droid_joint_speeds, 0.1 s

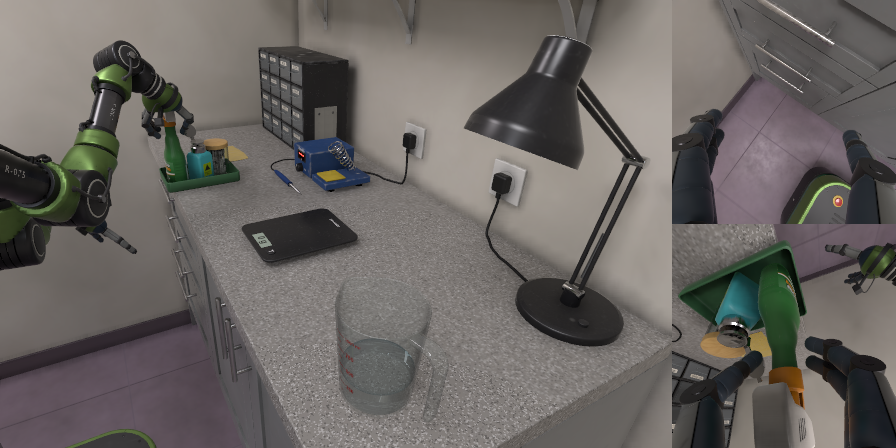R joints -63 46 84 -31 -88 -102, 447 403 1065, 12 54 -83, -97 24 2, 46, tips 0 -32 145, 12 31 147, -12 31 147. L joints 82 -10 101 47 -107 35, 256 532 701, 43 25 -87, 50 -86 0, 126, tips 0 75 145, 12 -74 147, -12 -74 147. Torso joints 557. Camera 296 -788 1397, 43 77 -47, 88 -47 2

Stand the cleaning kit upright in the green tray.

[0.00, 0.26, 0.03, 0.00, -0.25, -0.15, 0.63, 0.000, 0.000, 0.000, 0.000, 0.000, 0.000, 0.000, 0.000, 0.000, 0.00, 0.00, 0.00, 0.00, 0.00, 0.00, 0.00, 0.000, 0.000, 0.000, 0.000, 0.000, 0.000, 0.000, 0.000, 0.000, 0.000]
